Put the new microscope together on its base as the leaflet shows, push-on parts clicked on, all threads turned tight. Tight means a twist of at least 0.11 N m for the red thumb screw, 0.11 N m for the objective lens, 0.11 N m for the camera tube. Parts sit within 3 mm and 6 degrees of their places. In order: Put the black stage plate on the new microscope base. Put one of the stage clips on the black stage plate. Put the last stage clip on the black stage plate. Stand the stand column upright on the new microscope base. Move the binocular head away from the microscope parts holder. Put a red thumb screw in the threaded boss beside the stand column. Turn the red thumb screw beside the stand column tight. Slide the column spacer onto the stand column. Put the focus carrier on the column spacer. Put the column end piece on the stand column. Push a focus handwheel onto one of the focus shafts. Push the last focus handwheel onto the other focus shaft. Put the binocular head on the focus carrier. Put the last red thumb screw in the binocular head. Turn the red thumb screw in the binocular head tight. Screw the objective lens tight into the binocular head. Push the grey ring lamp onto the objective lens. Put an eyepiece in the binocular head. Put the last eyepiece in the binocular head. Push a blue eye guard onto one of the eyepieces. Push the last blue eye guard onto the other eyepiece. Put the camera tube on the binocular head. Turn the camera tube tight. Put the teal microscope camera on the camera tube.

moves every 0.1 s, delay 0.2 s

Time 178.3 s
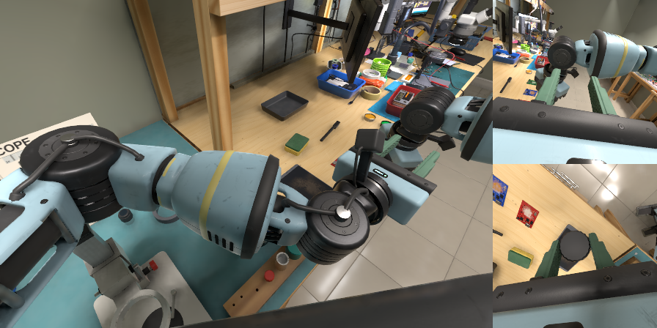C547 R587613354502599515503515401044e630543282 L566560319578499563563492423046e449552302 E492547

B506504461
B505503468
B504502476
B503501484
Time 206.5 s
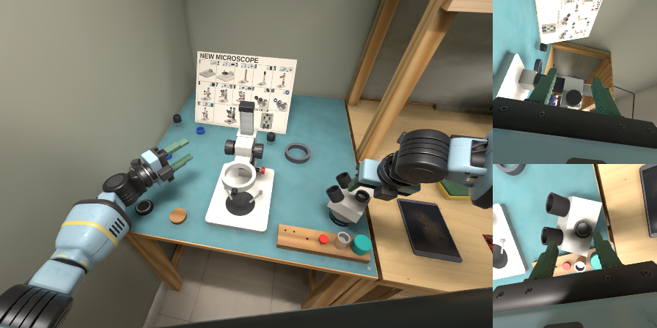C547 R576616339505593537598503479056e633544276 L455620382571498570499400498056e411606268 E494547

hold
hold
hold
R502505505500499500489
R504511510500499499500
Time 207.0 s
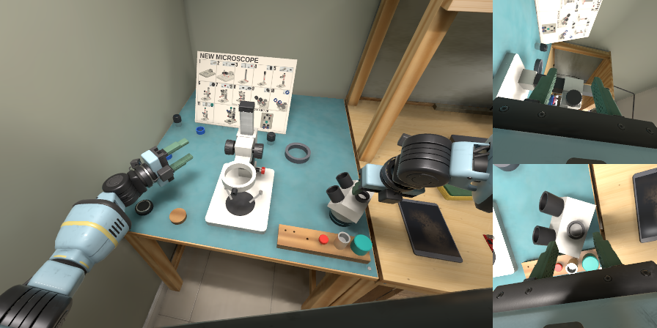C547 R577617339507593537598501481055e633544275 L455620382571498570499400498056e411606268 E494547

R504516510500499499500
R502517508
R501516507
R501513506
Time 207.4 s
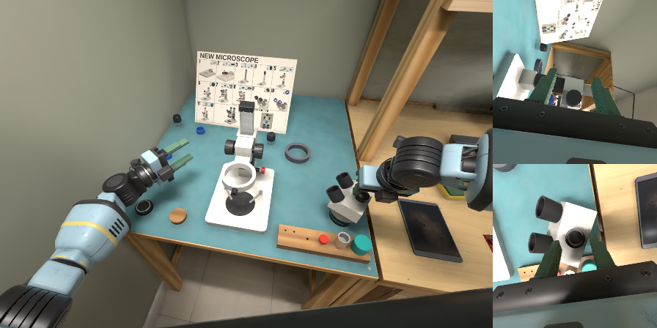C547 R579623343507593537598500482045e632546278 L455620382571498570499400498056e411606268 E494547

R500507503
hold
hold
hold
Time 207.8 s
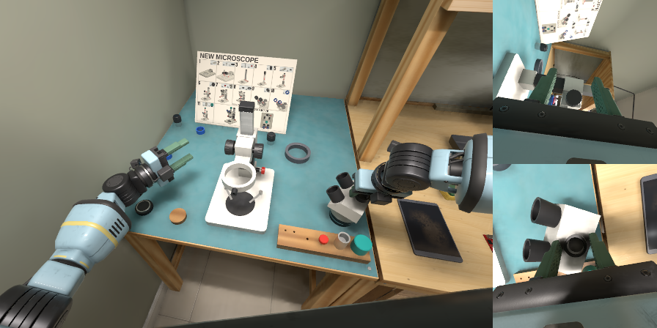C547 R579626344507593537598500482045e631547279 L455620382571498570499400498056e411606268 E494547

hold
R500500500500500500478
hold
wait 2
R499495500500499500500
